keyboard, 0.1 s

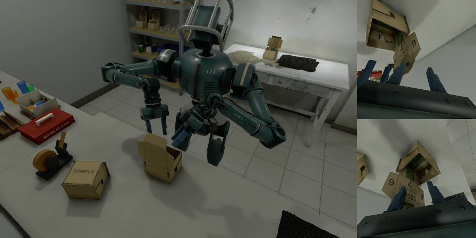R -87 583 641, 12 90 -42, 88 10 46, 54. L -11 531 546, -65 67 -34, 5 -41 -91, 54. Base. Camera 782, 0 62 79, 100 0 0

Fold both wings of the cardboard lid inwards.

R> a5 r4 s3 k1 e2 L> a2 f2 s1 i3 q3 l1
